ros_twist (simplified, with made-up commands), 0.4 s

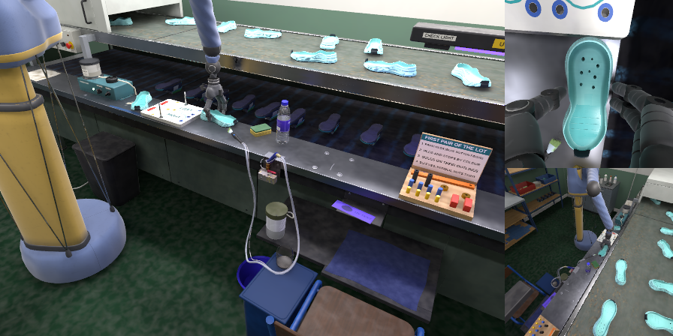R 282 -838 783, 0 1 -100, 87 -49 0, 79, tips 0 -51 176, 15 50 178, -15 50 178. Base. Camera -1419 -1101 1562, 83 3 -55, 4 -100 1

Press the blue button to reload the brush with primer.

twist: {linear: {x: -0.001, y: 0.000, z: 0.050}, angular: {x: 0.00, y: 0.00, z: 0.00}}
gripper: {position: 0.080}
thumb: {thumb_x: 0.000, thumb_y: 0.000, thumb_z: 0.000}
index: {index_x: 0.000, index_y: 0.000, index_z: 0.000}
middle: {middle_x: 0.000, middle_y: 0.000, middle_z: 0.000}
cmd_vel: {linear: {x: 0.000, y: 0.000}, angular: {z: 0.000}}
